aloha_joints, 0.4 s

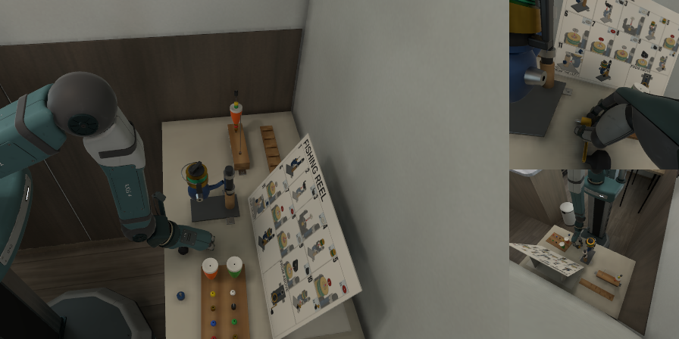R joints -8 59 125 -43 35, 509 95 15, 8 36 -93, 94 -33 -5, 15, tips 31 30 123, 23 69 128, 5 50 122. Torso joints 737. Base. Camera 556 -442 973, 11 63 -77, 99 -12 4
[-0.140, 1.022, 2.183, -0.752, 0.607, 0.15, 0.031, 0.030, 0.123, 0.023, 0.069, 0.128, 0.005, 0.050, 0.122, 0.737, 0.000, 0.000, 0.000]

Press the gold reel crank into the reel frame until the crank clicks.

[-0.141, 1.022, 2.183, -0.752, 0.607, 0.12, 0.025, 0.033, 0.125, 0.023, 0.069, 0.128, 0.005, 0.050, 0.122, 0.737, 0.000, 0.000, 0.000]
